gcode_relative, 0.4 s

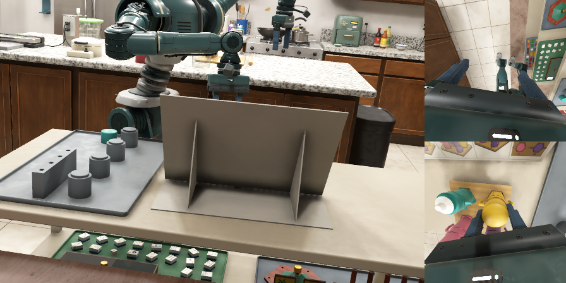R 467 -367 157, 9 -12 -99, -79 -61 0, 50. L 372 282 310, 0 0 -100, 0 -100 0, 110. Base. Camera 1040 -1583 494, -43 85 -29, 88 47 8

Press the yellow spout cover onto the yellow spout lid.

T1 G91 G1 X0.1 Y-0.2 Z-9.0 A0.0 B0.0 C0.0 S36.8
